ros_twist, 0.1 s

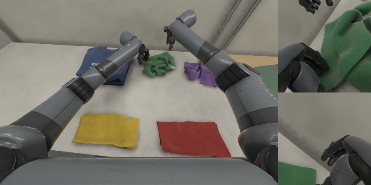R 800 -211 913, 4 0 -100, 100 -4 4, 52, tips 17 13 123, 27 81 124, 6 81 124, -16 81 121. L 731 -29 838, 4 -3 -100, -77 63 -5, 41, tips 16 -16 123, 26 -74 125, 6 -74 124, -15 -74 121. Base. Head 0 55. Camera 121 0 1312, 57 0 -82, 0 -100 0

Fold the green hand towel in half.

right_twist: {linear: {x: 0.000, y: 0.000, z: 0.000}, angular: {x: 0.00, y: 0.00, z: 0.00}}
right_gripper: {position: 0.052}
right_thumb: {thumb_x: 0.000, thumb_y: 0.000, thumb_z: 0.000}
right_index: {index_x: 0.000, index_y: 0.000, index_z: 0.000}
right_middle: {middle_x: 0.000, middle_y: 0.000, middle_z: 0.000}
right_ring: {ring_x: 0.000, ring_y: 0.000, ring_z: 0.000}
left_twist: {linear: {x: 0.000, y: 0.000, z: 0.000}, angular: {x: 0.00, y: 0.00, z: 0.00}}
left_gripper: {position: 0.033}
left_thumb: {thumb_x: 0.009, thumb_y: -0.022, thumb_z: 0.001}
left_index: {index_x: -0.001, index_y: 0.016, index_z: 0.000}
left_middle: {middle_x: 0.000, middle_y: 0.017, middle_z: 0.000}
left_ring: {ring_x: 0.002, ring_y: 0.021, ring_z: 0.000}
cmd_vel: {linear: {x: 0.000, y: 0.000}, angular: {z: 0.00}}
head: {pan: 0.00, tilt: 0.00}
